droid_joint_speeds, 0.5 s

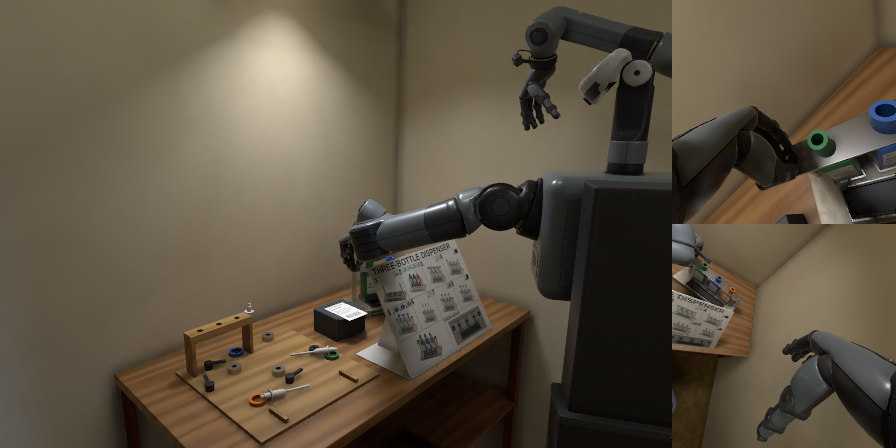R joints 143 30 -81 62 -69 104 -149, 386 116 641, -7 -39 -92, 89 39 -23, 96, tips 17 -13 122, 29 106 123, 6 107 125, -18 107 121. L joints -9 71 3 94 39 -64 60, 485 650 167, -1 1 -100, -62 -78 0, 21, tips 17 -28 123, 25 -66 124, 6 -64 124, -13 -40 59. Torso joints 741. Base. Camera -967 267 653, 93 29 -23, 29 -96 -1

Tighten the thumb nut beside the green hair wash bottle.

[0.00, 0.00, 0.00, 0.00, 0.00, 0.00, 0.00, 0.00, 0.000, 0.000, 0.000, 0.000, 0.000, 0.000, 0.000, 0.000, 0.000, 0.000, 0.000, 0.000, -0.17, 0.11, 0.16, -0.08, 0.68, 0.45, -1.14, 0.94, 0.000, 0.000, 0.000, 0.000, 0.000, 0.000, 0.000, 0.000, 0.000, 0.000, -0.004, -0.004, 0.000, 0.000, 0.000, 0.000]
